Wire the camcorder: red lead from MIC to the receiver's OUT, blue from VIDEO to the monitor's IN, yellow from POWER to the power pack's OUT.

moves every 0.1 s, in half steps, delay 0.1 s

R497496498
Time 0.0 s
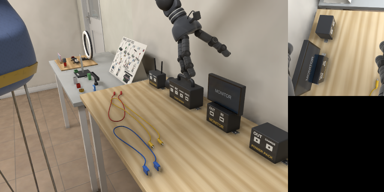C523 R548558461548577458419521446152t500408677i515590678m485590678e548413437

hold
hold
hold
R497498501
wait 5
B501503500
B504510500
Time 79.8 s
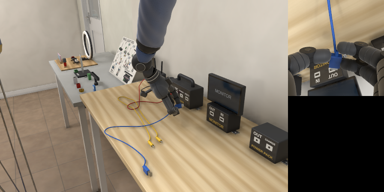C523 R525616497548585519496481598011t500481658i515511660m485518660e508475393

R490512592474450521500
R493516584471456522500
R499516581471460519500
R518518567478472515500
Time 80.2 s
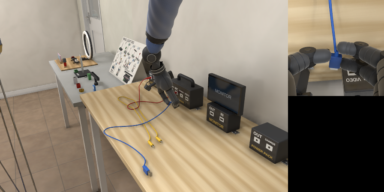C523 R524620516528595516461497592011t500481658i515511660m485518660e514480414

R537518549487486508500e511512574
R541516529e506510549
R532508516e503506528
R517502507
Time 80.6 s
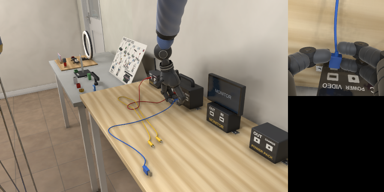C523 R531625526522597510452502588011t500481658i515511660m485518660e515482425

R505498503501500498500
hold
hold
hold
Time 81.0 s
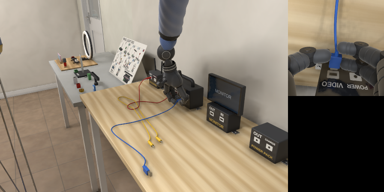C523 R532625527522597510452502588011t500481658i515511660m485518660e515482425

hold
R497496498
R498494496
hold
hold
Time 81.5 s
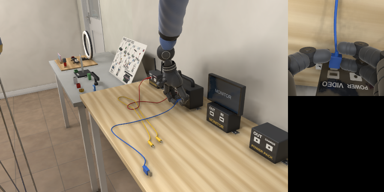C523 R533625526522597510452502588011t500481658i515511660m485518660e515482425

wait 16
R506496506498498503500
R514496512497498505500
R514496512
R508498506499500502500
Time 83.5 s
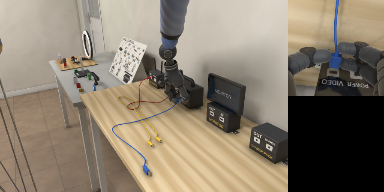C523 R535625528520598509451502587011t500481658i515511660m485518660e516482427

R505496503
R506496502
R504496501
hold
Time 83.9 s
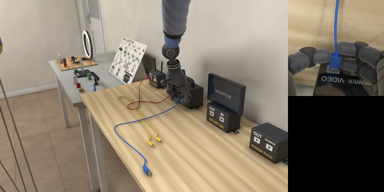C523 R536625528519598509451502587011t500481658i515511660m485518660e516482428

hold
R507498504t500509496i500492496m500492497
R511496505t500516492i500487493m500487494
R514496507t500522486i500481488m500481490
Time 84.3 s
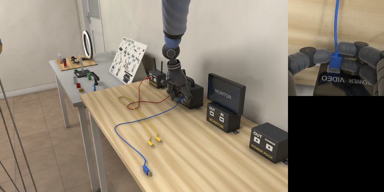C523 R537625529519598509451502587010t500481658i515511660m485517659e516482429

R514496507
R507496504i500481489
R499496502t500521487m500481490
R496496499
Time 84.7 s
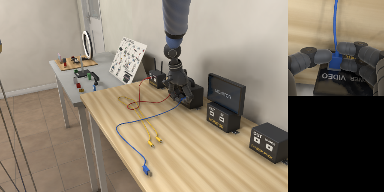C523 R538625529519598509451502587008t500483657i515510659m485517659e516482429

R494496498
hold
Ri500482489
Rt500515492i500489493m500487494
